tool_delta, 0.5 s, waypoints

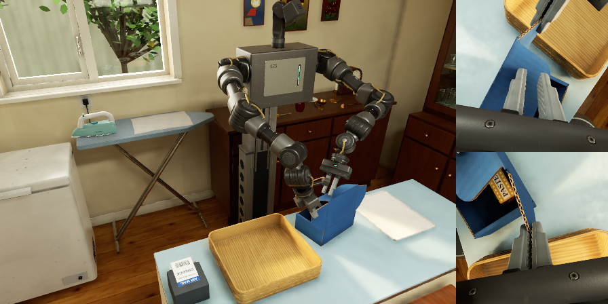R 321 795 997, 41 90 13, 31 0 -95, 3. L 389 751 1080, -38 79 -48, -78 0 63, 16. Base. Camera 1795, -1 47 89, 100 1 0

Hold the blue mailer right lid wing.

R501502499500499502497 L493499470498497502499 B500500500
